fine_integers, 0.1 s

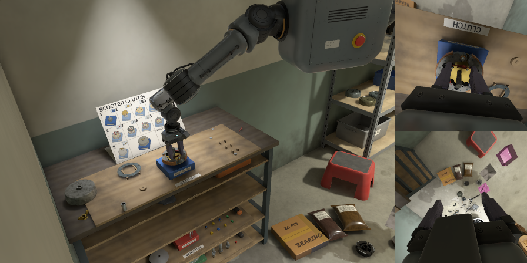R 453 -486 361, 0 0 -100, 0 -100 0, 94. L 191 563 107, 0 0 -100, -37 93 0, 44. Base. Camera -985 657 899, 85 -15 -50, -21 -98 -7
45350,-48552,36074,-31416,1,-2,9400,19097,56312,10723,5844,-30819,6,4352,0,0,0

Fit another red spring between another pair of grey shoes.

45346,-48560,36078,-31415,1,-1,9400,19136,56306,10516,5848,-30822,8,5352,-2,-1,-3
